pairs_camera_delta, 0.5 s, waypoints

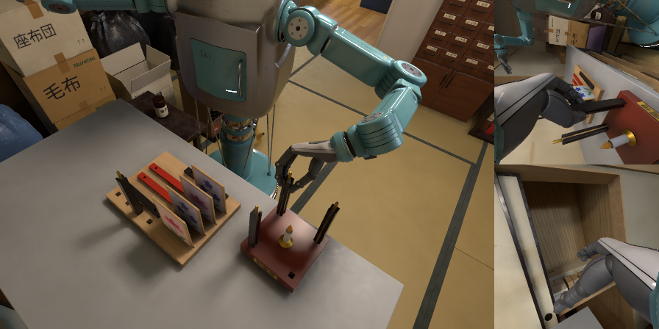R -514 -354 549, -15 96 -22, -92 -22 -32, 96, tips 15 -12 123, 21 106 124, 4 106 125. L 98 46 653, -45 84 30, 74 54 -41, 13, tips 13 -34 124, 23 -63 125, 8 -62 126. Base. Camera 690, 3 -64 -77

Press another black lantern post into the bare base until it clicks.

R: position x=+0 y=+0 z=-1 | L: position x=+1 y=-17 z=-23 rotation rx=+0.1 ry=+0.3 rz=-0.1 grip=+17 thumb thumb_x=+1 thumb_y=+12 thumb_z=+0 index index_x=+0 index_y=-10 index_z=+0 middle middle_x=+0 middle_y=-9 middle_z=-1 | base forward=+0 left=+0 turn_left=+0.0
